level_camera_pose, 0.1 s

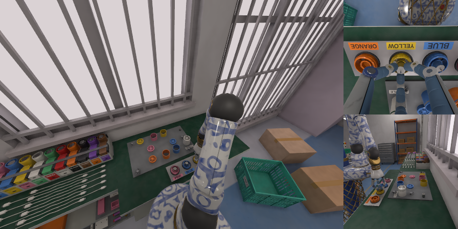R 187 747 435, 0 100 0, -99 0 10, 15, tips 0 -15 146, 14 8 146, -13 7 146. Base. Camera 1549, 0 63 77, 100 0 0
R547687359500600500401500510015t500500500i500500500m500500500 B500500500

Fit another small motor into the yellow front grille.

R547688359500600500401500510000t500508496i490494495m511494494
